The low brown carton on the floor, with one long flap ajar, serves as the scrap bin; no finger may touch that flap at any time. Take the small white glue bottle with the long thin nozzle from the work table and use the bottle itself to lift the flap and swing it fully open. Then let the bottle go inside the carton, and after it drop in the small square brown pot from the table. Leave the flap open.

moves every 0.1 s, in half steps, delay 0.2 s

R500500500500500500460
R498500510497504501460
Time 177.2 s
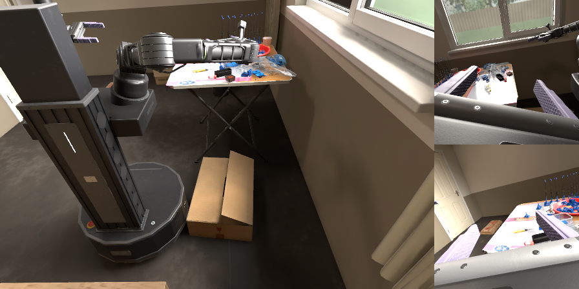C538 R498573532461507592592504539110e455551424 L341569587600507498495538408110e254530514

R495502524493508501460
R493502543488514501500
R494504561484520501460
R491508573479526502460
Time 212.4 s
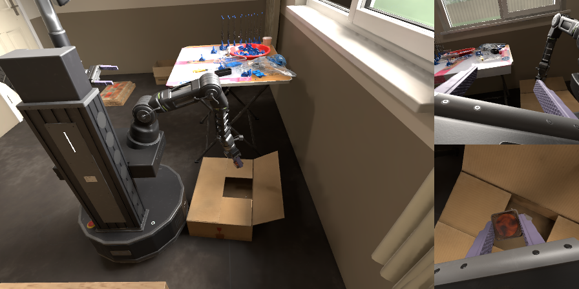C538 R519757515531595509548492413046e487613484 L341627587600508498495538408110e254589514

R509590462503500503500
R507584470
R505578480502498501500
R502572490
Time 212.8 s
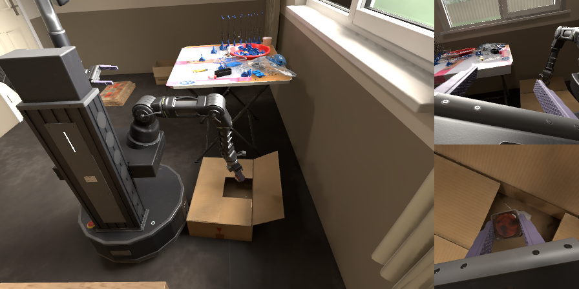C538 R520778507528595511549496413046e489633477 L341628587600508498495538408110e254589514

R501570494500500500500
R501568498
R500568500
R500568500
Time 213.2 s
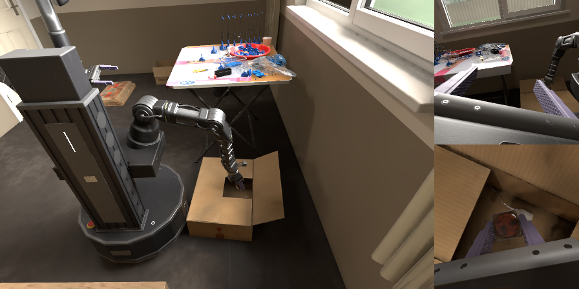C538 R521795505527596511549496413046e487649477 L341627587600508498495538408110e254589514

R500566500
R500552500
R500536500500500500521
R500518500
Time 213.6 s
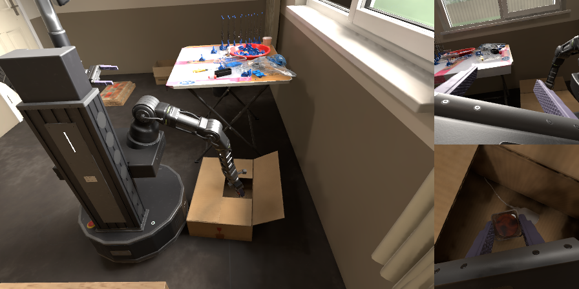C538 R521808505527596511549496413046e484661479 L341628587600508498495538408110e254589514

hold
hold
hold
hold
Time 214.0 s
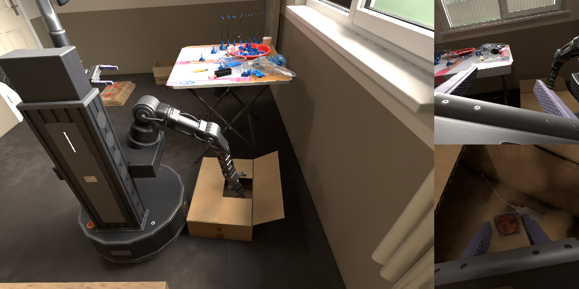C538 R521812505527596511549496413067e481666481 L341628587600508498495538408110e254589514

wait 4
R501500503
hold
hold
hold
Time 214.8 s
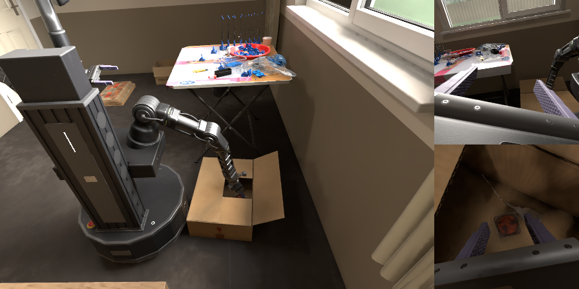C538 R521812506527596511549496413067e481667482 L341628587600507498495538408110e254589514

R500482500
R500462500
R503444499
R500430500
R496418498501502498500
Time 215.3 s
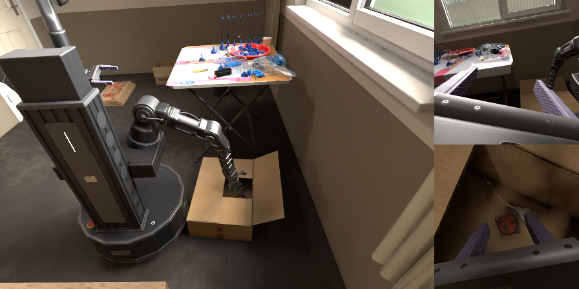C538 R521806506527596511549496413067e484659479 L341628587600507498495538408110e254589514

R495410497499502497540
R490406498498500495540
R484406497499500493540e506414478
R478408494498502490540
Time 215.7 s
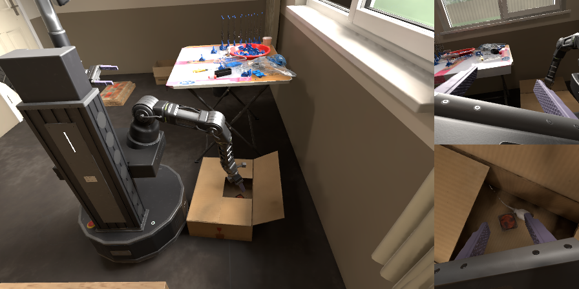C538 R520787506529595511549495413067e488640473 L341628587600507498495538408110e254589514

R474412495499504488536
R476422495499502488500
R480434495498502490500
R486452496499502493500
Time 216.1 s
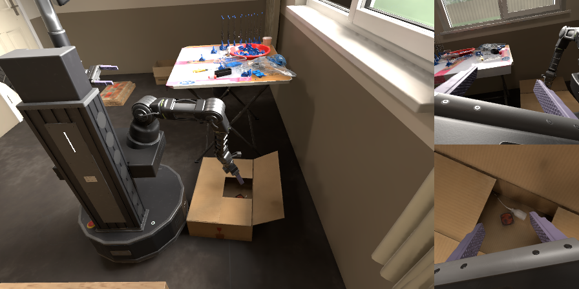C538 R515767504537592509547490412096e487624468 L341628587600507498495538408110e254589514

R493468497
R496484498499500497500
R498494499
hold
